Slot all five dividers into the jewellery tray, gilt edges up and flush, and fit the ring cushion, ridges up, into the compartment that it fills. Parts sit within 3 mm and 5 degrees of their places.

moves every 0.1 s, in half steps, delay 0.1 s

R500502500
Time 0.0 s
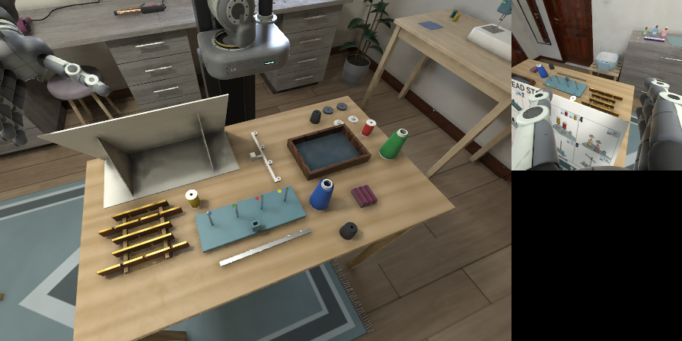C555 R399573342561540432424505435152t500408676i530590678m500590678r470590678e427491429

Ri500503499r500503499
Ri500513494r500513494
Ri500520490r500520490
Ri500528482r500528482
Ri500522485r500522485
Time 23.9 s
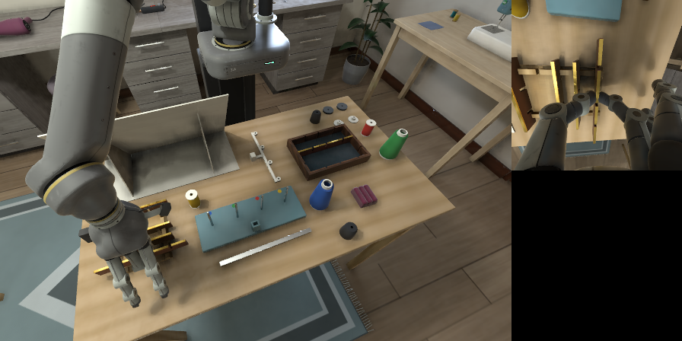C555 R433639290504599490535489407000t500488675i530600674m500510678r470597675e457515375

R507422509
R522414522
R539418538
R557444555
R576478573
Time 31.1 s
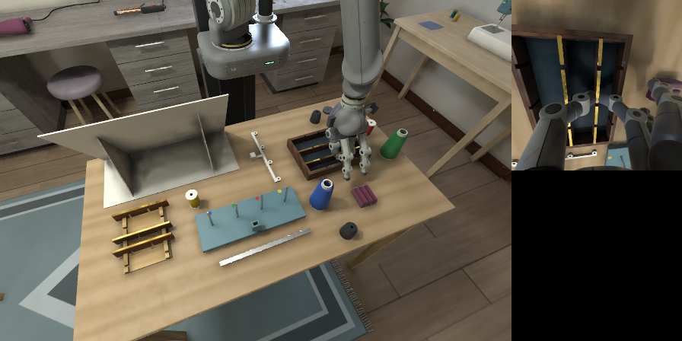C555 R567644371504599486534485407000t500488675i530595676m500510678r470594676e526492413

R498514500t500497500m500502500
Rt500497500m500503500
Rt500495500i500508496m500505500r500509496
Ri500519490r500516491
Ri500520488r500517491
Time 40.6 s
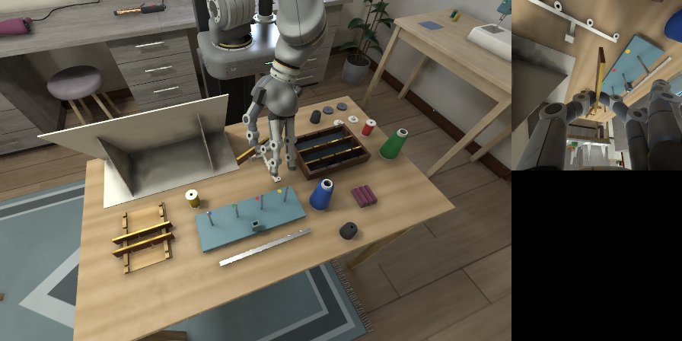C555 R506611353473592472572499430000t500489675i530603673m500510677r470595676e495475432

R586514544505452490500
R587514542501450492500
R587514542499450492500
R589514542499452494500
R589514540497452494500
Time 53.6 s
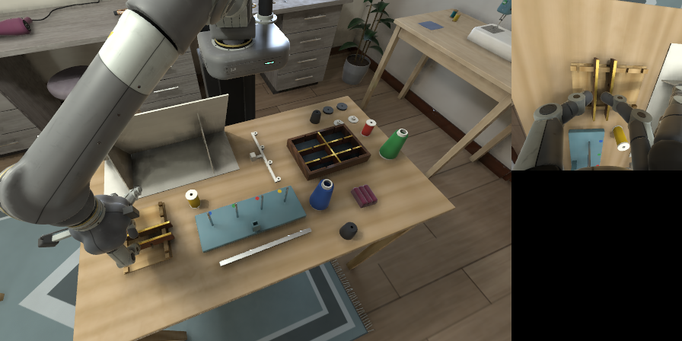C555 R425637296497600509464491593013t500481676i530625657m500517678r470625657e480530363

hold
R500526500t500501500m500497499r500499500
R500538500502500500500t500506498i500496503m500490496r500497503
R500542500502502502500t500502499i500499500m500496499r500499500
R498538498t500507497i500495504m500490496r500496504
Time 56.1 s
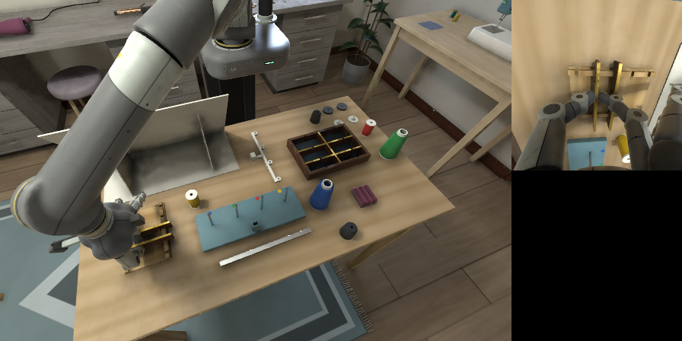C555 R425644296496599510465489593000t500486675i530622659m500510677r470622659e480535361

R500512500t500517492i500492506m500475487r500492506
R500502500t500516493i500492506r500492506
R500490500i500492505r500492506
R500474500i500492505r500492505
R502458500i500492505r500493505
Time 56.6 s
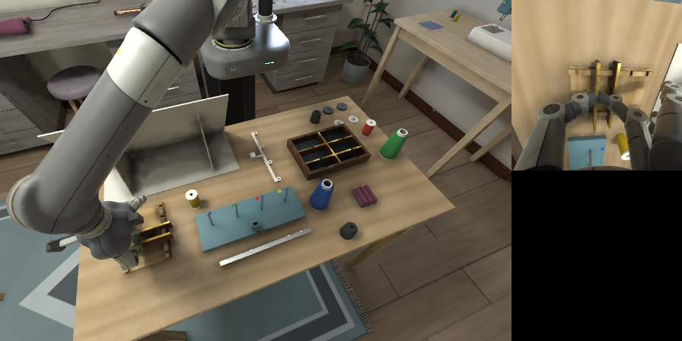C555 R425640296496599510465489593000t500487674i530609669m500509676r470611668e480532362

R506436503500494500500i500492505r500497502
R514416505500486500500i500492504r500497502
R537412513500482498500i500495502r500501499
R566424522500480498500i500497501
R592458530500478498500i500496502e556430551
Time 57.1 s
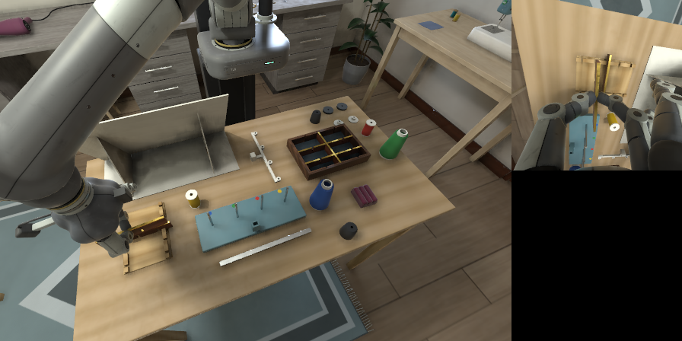C555 R433615298496600508454491588000t500487674i530598675m500509676r470603674e487516371

R607488538500476500500e562440552
R610506544500474500500
R610510552502474498500
R607512558502474498500
R605514560500472500500
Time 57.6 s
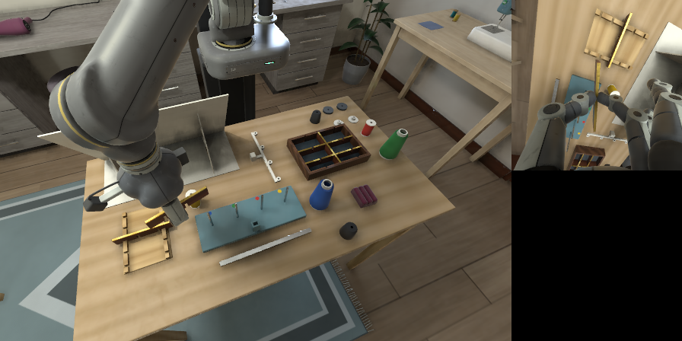C555 R460611309495600506436492576000t500487674i530595676m500509676r470603674e504500387

R605512562500470500500
R603512561500470498500
R601514563500470498500
R601514565502470500500
R601512565502468500500
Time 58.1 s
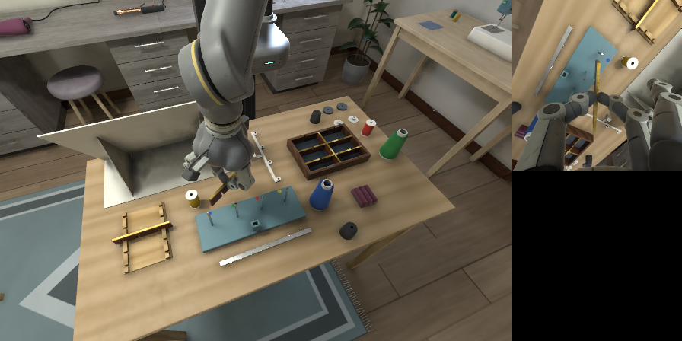C555 R489611327494600504416493554000t500487674i530595676m500509676r470603674e513489407

R599512565500468500500
R598512567500470500500
R598512567502470500500
R601514565502468500500
R601514565502468500500
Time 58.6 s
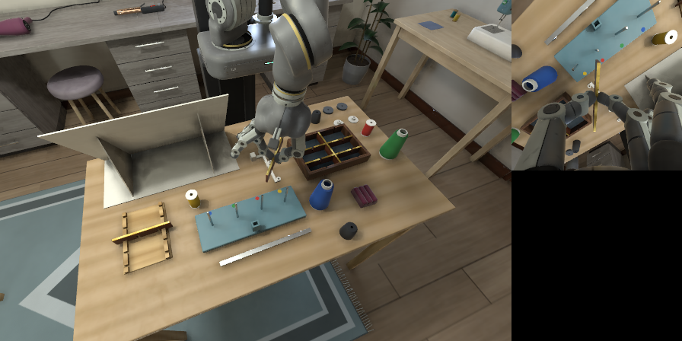C555 R517611345492600501404492527000t500487674i530595676m500509676r470603674e516483423

R598514567502470500500
R601512565500472500500
R601512565500472502500
R601514565502472502500
R603514563502472500500
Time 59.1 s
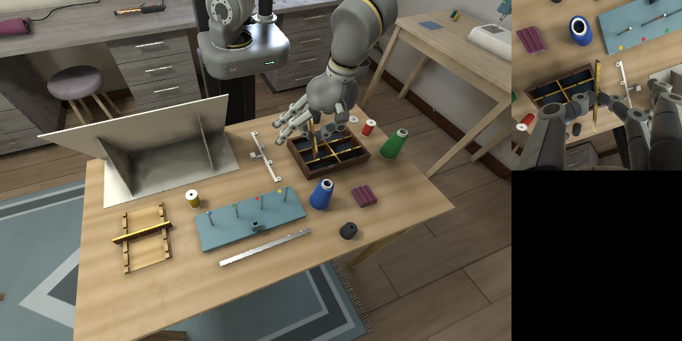C555 R545611363490600499400490498000t500487674i530595676m500509676r470603674e520482434

R603516563502474500500
R599528561502476500500e549520533
R593548555502478500500e571534540
R575576541500480500500e581544533
R550596527500482500500e573548515
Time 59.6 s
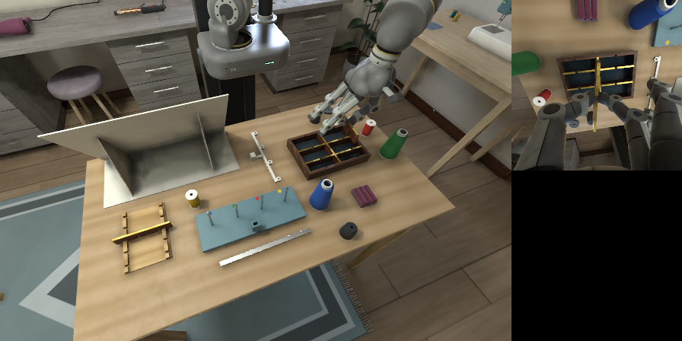C555 R572617379489599498404489475000t500487674i530595676m500509676r470603674e535489443

R523592514500486500500
R508576505500490498500
R500552500
R498532498500498498500
R498520498
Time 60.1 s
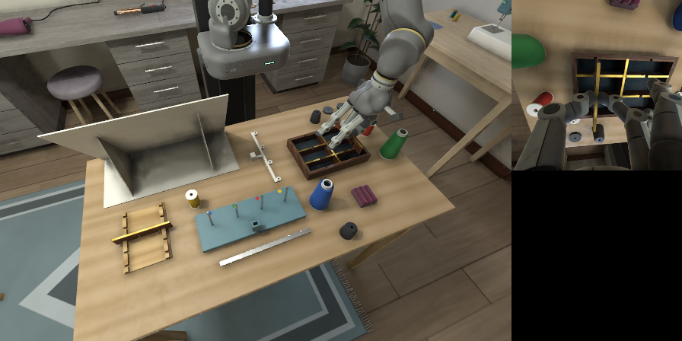C555 R577634382489599497407489465000t500487674i530595676m500509676r470603674e545496441

hold
hold
hold
Ri500512494r500505497
hold
Ri500511494
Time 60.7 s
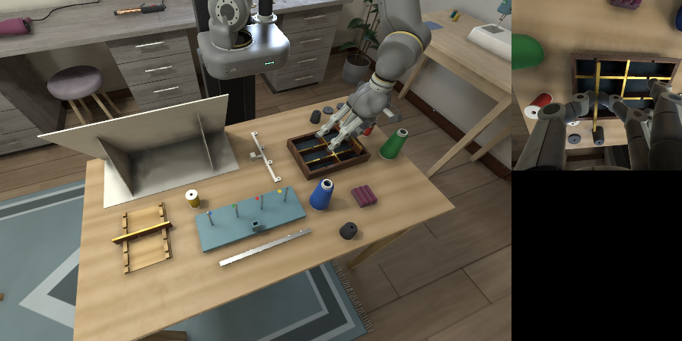C555 R577634382490599497407489465000t500487674i530600674m500509676r470604673e544496441

Ri500511493r500504497
Ri500511493r500504497
Ri500511492r500504497
Ri500509493
hold
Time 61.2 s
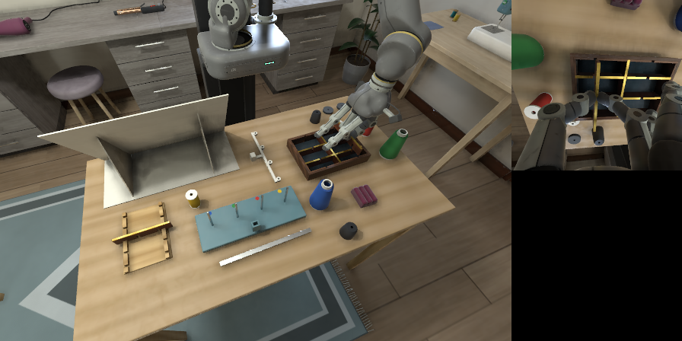C555 R577634382490599497407489465000t500487674i530617664m500509676r470607671e544496441

hold
R502518500504500502500
R504524498506500503500
R504522496506500503500
R500518498506500501500
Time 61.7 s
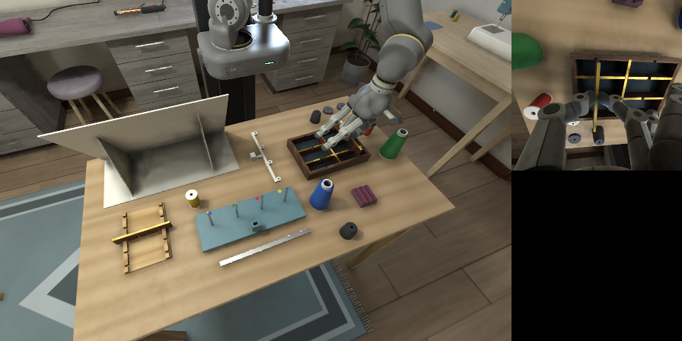C555 R577636382488599500407489465000t500487674i530621660m500509676r470607671e546498439

R500516500504500500500
R500516500502498500500
R500514500500500500500
R496512500500504500500
R498514500500502500500
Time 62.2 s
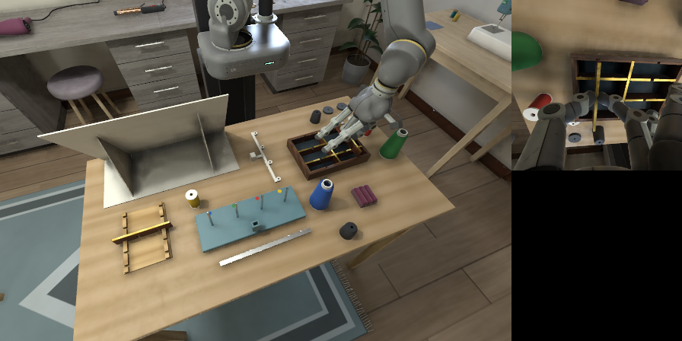C555 R577636382488599502407489465000t500487674i530621660m500509676r470607671e546499437

R500514498500498500500
R502514498
R502516498498500500500
R500516498496502498500
R500516500494502497500
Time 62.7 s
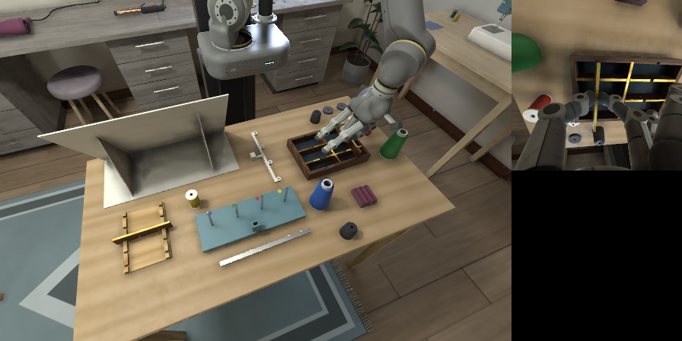C555 R578637381488599501407489465000t500487674i530621660m500509676r470607671e547499438

R500516500494500497500
R498516500496496500500
R498516502498498500500
R500518502498502500500
R500516502
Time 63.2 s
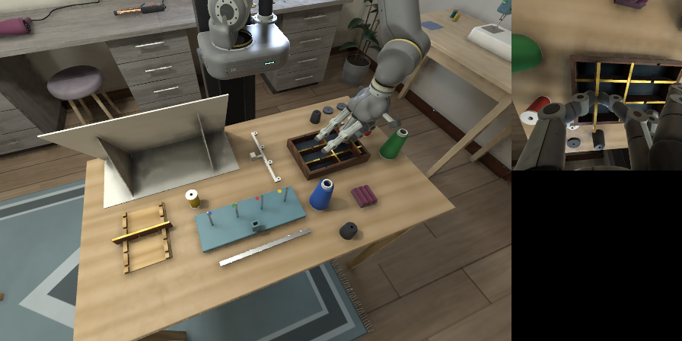C555 R577638381489599497407489465000t500487674i530621660m500509676r470607671e547499440

hold
hold
R500520500
R500528500
R500532500
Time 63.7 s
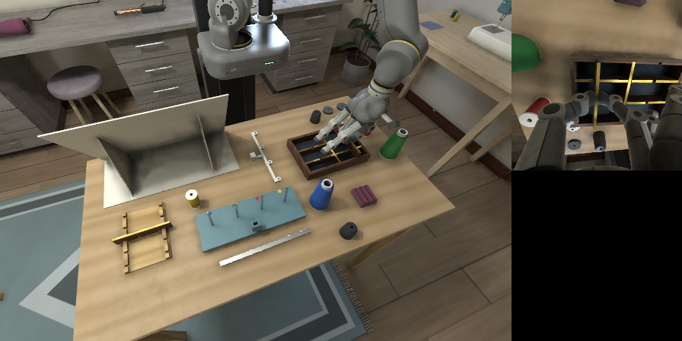C555 R578640382489599497407489465000t500487674i530621660m500509676r470607671e548500439

R500534500
R500532500
R500526500
hold
hold
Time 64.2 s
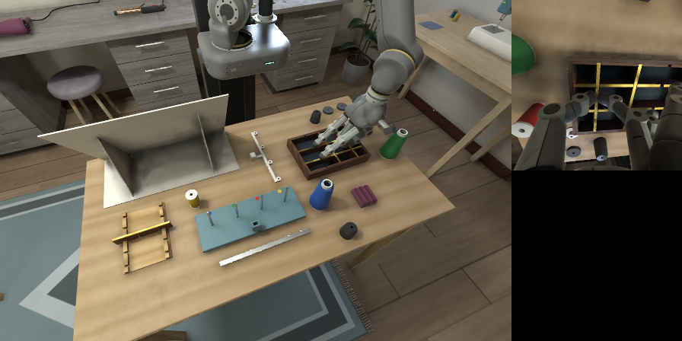C555 R578644381489599497407489465000t500487674i530621660m500509676r470607671e550502438

R500514500t500512495i500504496m500481491r500503498
Rt500504498i500501499m500493497r500501499
Rt500499500i500499501m500501500r500501500
Rt500498500i500498502m500502500
Rt500498500m500502500
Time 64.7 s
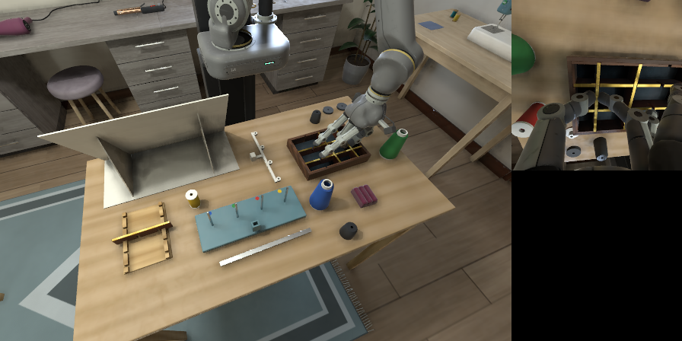C555 R578644381489599497407489465002t500486675i530622659m500512677r470606671e550502438

R498512500r500501500
Rt500499500r500498502
R500504500r500498501
R500492500r500499500
R500476500500502498500i500501499m500501500r500507496
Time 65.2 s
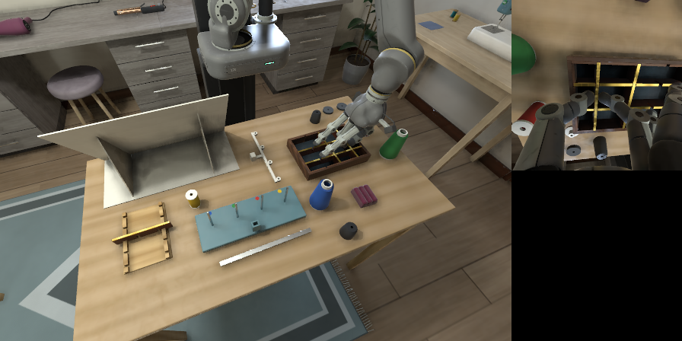C555 R578641381489599497407489465005t500484675i530621660m500513677r470605672e549501439

R498460500498504498500t500498501i500502498m500502501r500513491
R494436499497508494500i500503497m500503501r500515489
R490416497495512490500t500498501r500512491
R479404490491516487500i500502498r500508493
R465406485491518487500t500499500
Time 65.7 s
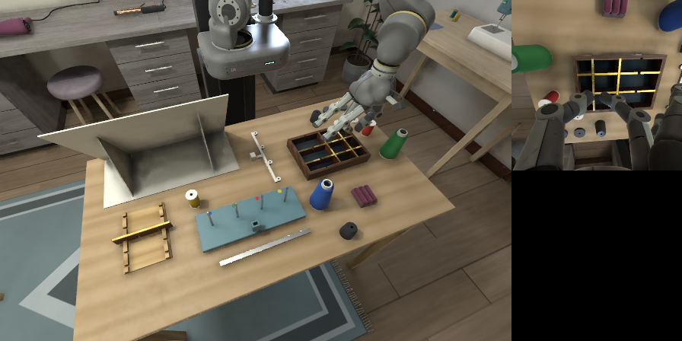C555 R575619380497600493403495475009t500483676i530624658m500515678r470622659e532487445

R442426473491520487500t500499500m500501500e411450526
R419450459491522487500r500504496e418460519
R404480451491524487500e439472513
R394504446491524489500e467486513
R395514444491526491500e487496513
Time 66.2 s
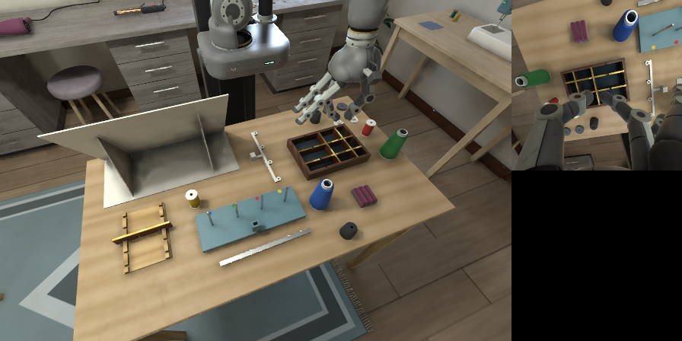C555 R553604369508598484400507495010t500482676i530624657m500516678r470621660e513477450

R397514443491526491500r500505496e493498505
R395514440489526491500e490496495
R395514440487528491500r500503497e477492484
R397514441487528491500
R399514441487528493500
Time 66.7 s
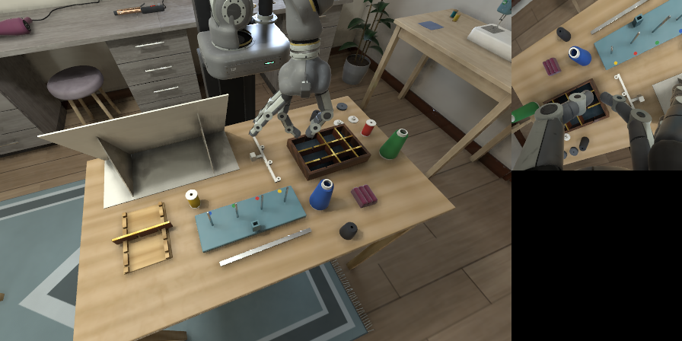C555 R524604353512595472404518519011t500482676i530624657m500516678r470625657e506475446

R399514441484530495500
R401514441482530494500e488500473
R401514441482530496500e511506471
R399514441484530501500e527512466
R403514441486528503500e540518459
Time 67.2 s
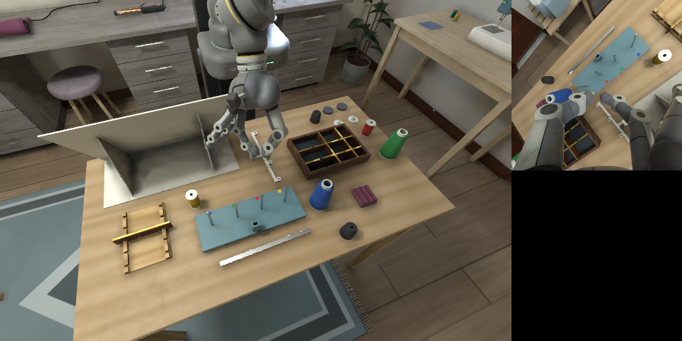C555 R496604337506589456413527542011t500482676i530624657m500516678r470625657e504476438

R405514443486528503500e535520451
R403514443490530505500e527520444
R399514443493530505500e530526436
R399514443497530506500e543538428
R399514445503530508500e549550420
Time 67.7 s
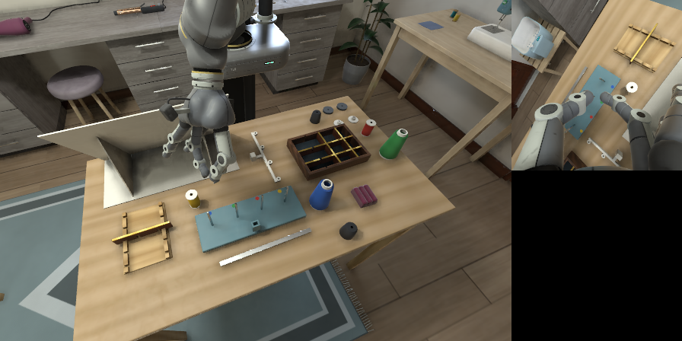C555 R468604321490586450427528562011t500482676i530624657m500516678r470625657e514483421

R400512449509528509500e554564412
R400512453515526507500
R401520457524526504500
R399530463528526503500
R410558472530526501500
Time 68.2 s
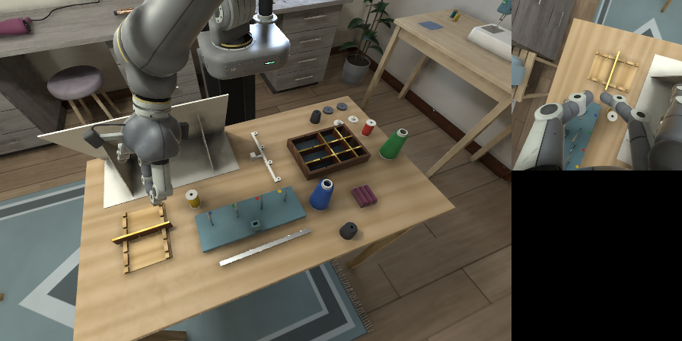C555 R439606309475592471445511583011t500482676i530624657m500516678r470625657e521503393

R430590480528524501500
R455610484524522500500
R475616490520520500500
R486602495514516499500
R494580497508510501500
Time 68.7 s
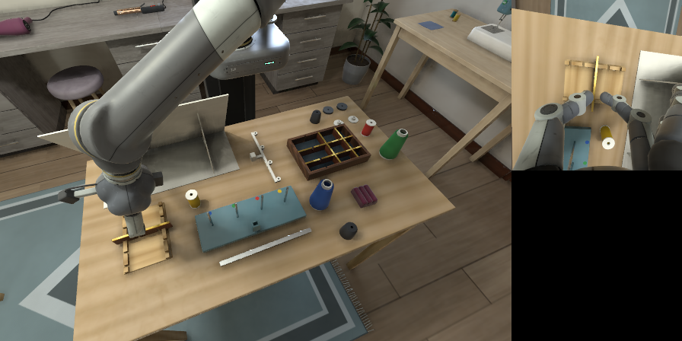C555 R427631306472596498463491592011t500482676i530624657m500516678r470625657e513528370

R498554500
R502536500500502500500
R502522500
hold
hold
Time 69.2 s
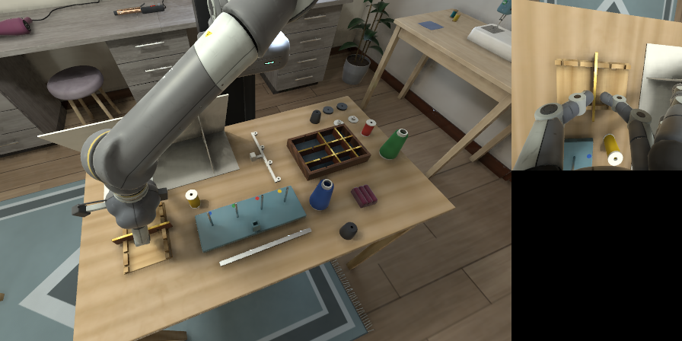C555 R427637306472596500465490593011t500482676i530624657m500516678r470625657e513533368

R498524498t500501500m500499500
R498536498t500502500i500499501m500496499r500499501
R498542498t500499500i500501500m500500501r500500501
R500540498t500503499i500499501m500496498r500498502
R500532498t500500501i500500499m500501500r500499500
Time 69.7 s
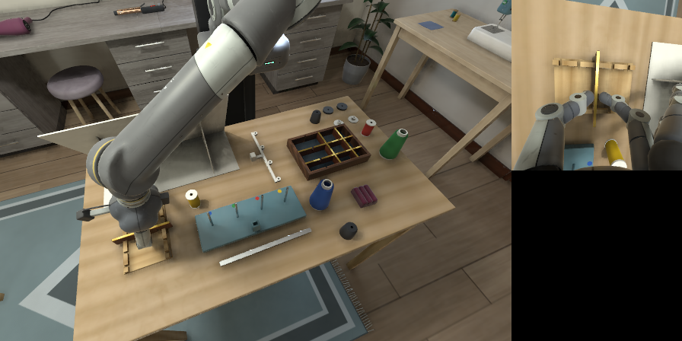C555 R427643306472596500465490593008t500483675i530625657m500514678r470625657e512536366

R500526500500502500500m500501500
Ri500504496r500503497
Ri500503497m500501501r500503497
Ri500503497r500503497
Rt500500499i500503497r500503497
Ri500503497r500503497
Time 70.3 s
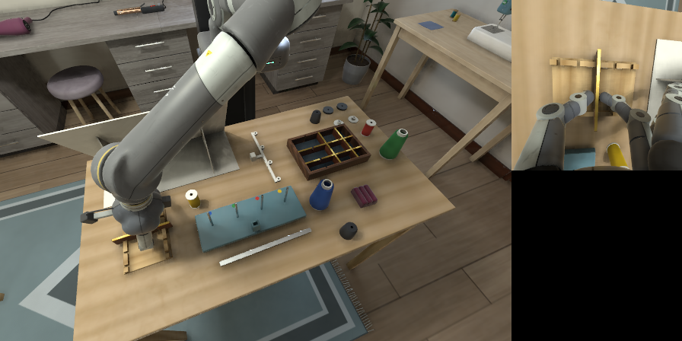C555 R427644306472596501466490594009t500483676i530619662m500515678r470618662e512537366

R500510500i500503497r500506494
R500508500
Ri500503497
Ri500503497
hold
Ri500505496
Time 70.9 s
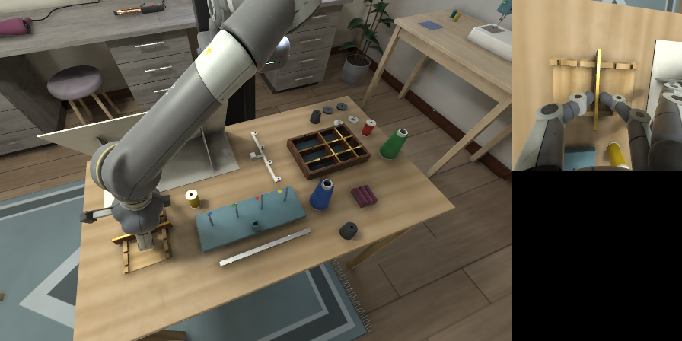C555 R427644306472596501466490594009t500483675i530616665m500515678r470619662e512537366

Rt500503500i500509492m500496500
Rt500504500m500495500
Rm500495500
Rt500504501m500494500
R500512500t500502499i500504496m500494497
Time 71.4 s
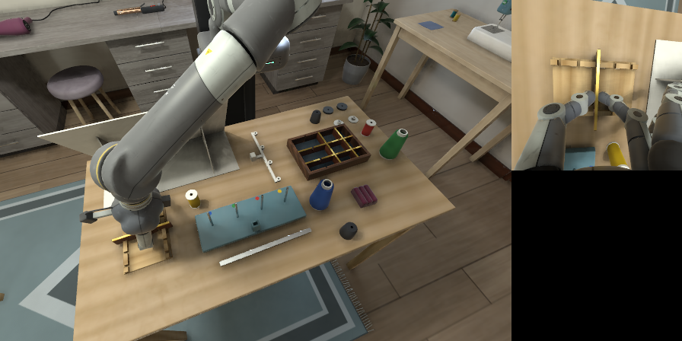C555 R427644306472596501466490594002t500486676i530620661m500511679r470619662e512537366

Rt500509496i500501499m500484492r500502498
Rt500516492i500497502m500474486r500499501
Rt500518491i500494504m500473485r500495504
Rt500518491i500494505m500473485r500494504
Ri500497502r500494505
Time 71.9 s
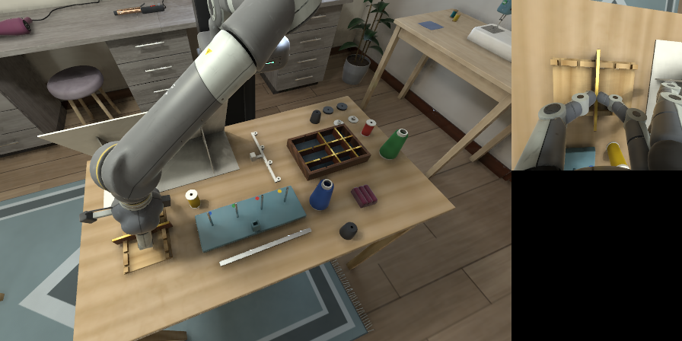C555 R427644306472596501466490594000t500487675i530610669m500509677r470614666e512537366

Ri500499501r500494504
Rt500517492r500492505
Ri500496502
R500512500i500498501r500495503
R500504500i500498501r500496502
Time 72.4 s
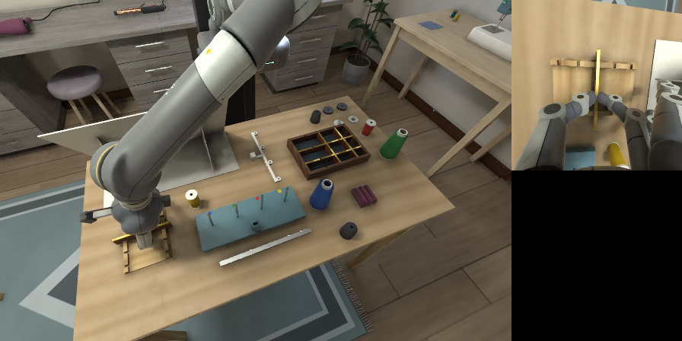C555 R427643306472596501466490594000t500487675i530607671m500509677r470604672e512537366

R500492500i500495503r500496502
R500474502
R502458502r500496502
R508436503498508498500
R517420508498520498500
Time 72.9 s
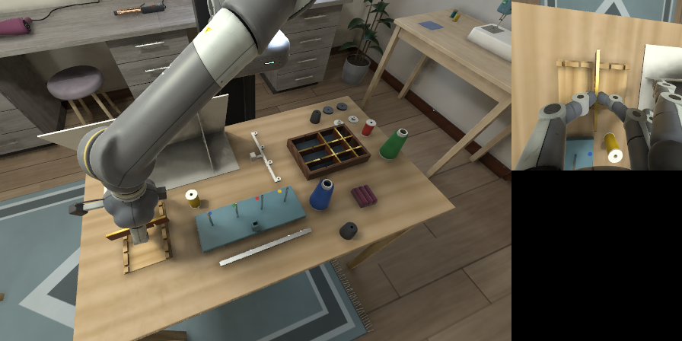C555 R428631306473596500468491594000t500487675i530602674m500509677r470599675e513529370

R538420520498528496500
R559428531499532494500i500499500r500498501
R577444541499534494500
R586462546500538496500
R592480548500540496500i500497501m500473486
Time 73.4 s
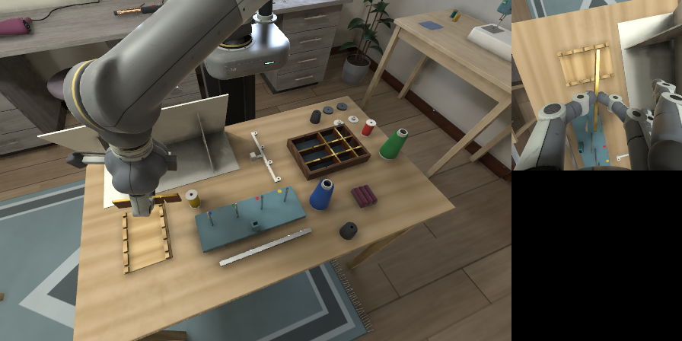C555 R445610315478597505498494600000t500487675i530601674m500509677r470597676e523516383

R594492551500542496500
R596498553503542494500i500496502
R596504551502544496500i500496502
R596510551504544496500
R596514551504544496500e540496546
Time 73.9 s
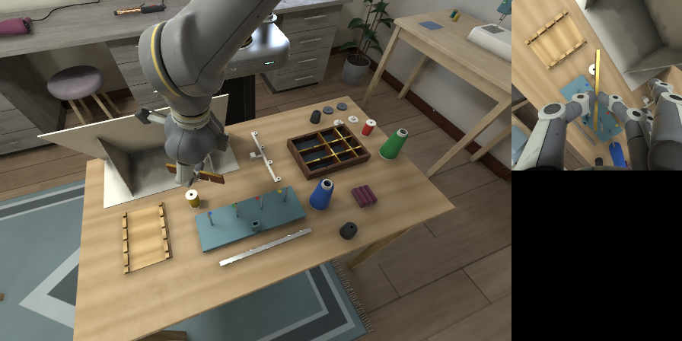C555 R471606329485598513538494592000t500487675i530595676m500509678r470597676e536510398

R596514551504544498500
R598516551506544499500
R596514551506544499500
R596514551506542499500
R600516553506540499500
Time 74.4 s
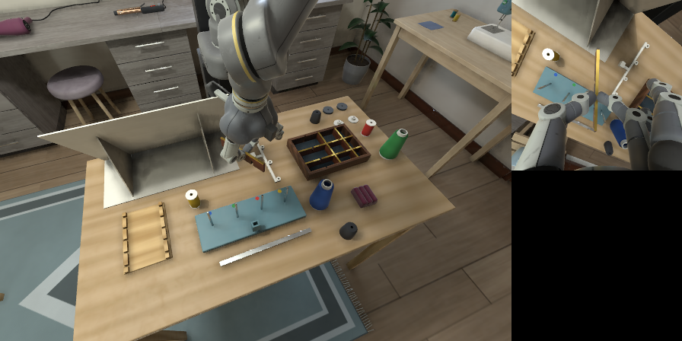C555 R498606343492598520572491569000t500487675i530595677m500509678r470597676e545508413

R602516553506540501500
R602518553506538501500
R602524553508534501500
R601532555508530501500e520502548
R602540553506526501500
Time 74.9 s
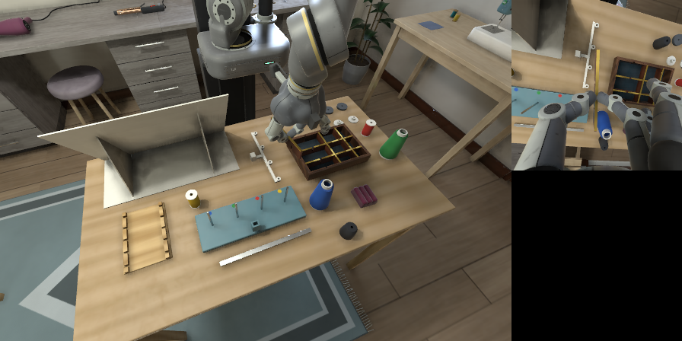C555 R529609359499596527592490539000t500487675i530595677m500509678r470597676e551506428

R598554553504514500500
R592568548
R575586541
R554596529
R531590517e530542499
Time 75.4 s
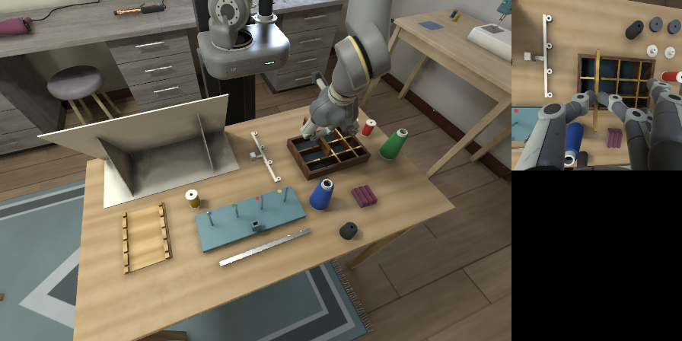C555 R548625370499596528593491535000t500487675i530595677m500509678r470597676e558512436

R513574507
R504552502
R500532500
R500520500
hold
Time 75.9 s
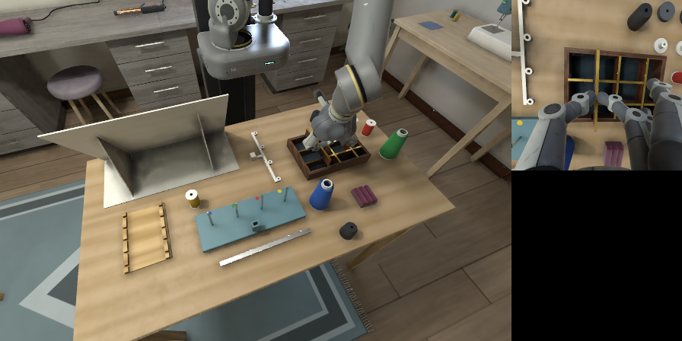C555 R550634371500596528593490535000t500487675i530595677m500509678r470597676e562518435

hold
Ri500509495r500508495
Ri500512494r500511494
Ri500511494r500511494
Ri500511493r500511493
Ri500511493r500511493
